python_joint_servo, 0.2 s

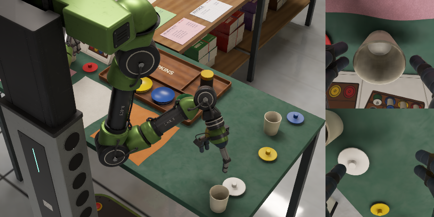R joints 37 -20 140 -38 -102 -122, 236 -418 896, 1 1 -100, 33 94 1, 97, tips 0 -57 146, 12 56 146, -12 56 146. L joints 31 7 104 -32 -87 -130, 438 507 846, -1 -1 -100, 5 100 -1, 86, tips 0 52 146, 12 -51 147, -12 -51 147. Torso joints 606. Base. Camera -771 -979 2168, 58 45 -67, 61 -79 -1
right.servo_j([0.643, -0.357, 2.446, -0.669, -1.784, -2.125])
right.gripper.move(0.097)
right.move_thumb(0.000, -0.057, 0.146)
right.move_index(0.012, 0.056, 0.146)
right.move_middle(-0.012, 0.056, 0.146)
left.servo_j([0.547, 0.123, 1.822, -0.560, -1.522, -2.263])
left.gripper.move(0.086)
left.move_thumb(0.000, 0.052, 0.146)
left.move_index(0.012, -0.051, 0.147)
left.move_middle(-0.012, -0.051, 0.147)
torso.move(0.606)
base.move(0.000, 0.000, 0.000)

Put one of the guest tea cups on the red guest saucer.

right.servo_j([0.858, -0.307, 2.405, -0.677, -1.787, -2.140])
right.gripper.move(0.096)
left.servo_j([0.546, 0.119, 1.810, -0.562, -1.509, -2.253])
left.gripper.move(0.089)
left.move_thumb(0.000, 0.054, 0.146)
left.move_index(0.012, -0.053, 0.147)
left.move_middle(-0.012, -0.053, 0.147)
